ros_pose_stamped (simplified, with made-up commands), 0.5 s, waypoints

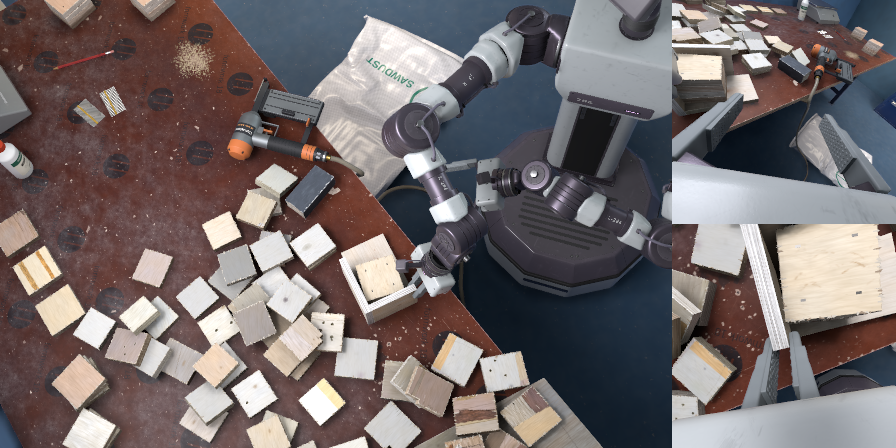R 604 -308 67, 29 -31 -90, -74 -67 0, 15. L 378 -302 160, 20 -89 -42, -98 -22 0, 104. Camera 1135 -99 1912, -32 -22 -92, -33 94 -11
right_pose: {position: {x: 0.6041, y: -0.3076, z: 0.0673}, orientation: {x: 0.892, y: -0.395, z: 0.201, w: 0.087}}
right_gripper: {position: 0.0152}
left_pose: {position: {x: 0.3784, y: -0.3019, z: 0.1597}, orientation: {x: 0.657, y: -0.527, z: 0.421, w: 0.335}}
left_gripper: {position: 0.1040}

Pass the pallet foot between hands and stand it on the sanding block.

right_pose: {position: {x: 0.6045, y: -0.3078, z: 0.0651}, orientation: {x: 0.893, y: -0.395, z: 0.197, w: 0.086}}
right_gripper: {position: 0.0343}
left_pose: {position: {x: 0.3786, y: -0.3019, z: 0.1598}, orientation: {x: 0.657, y: -0.528, z: 0.421, w: 0.335}}
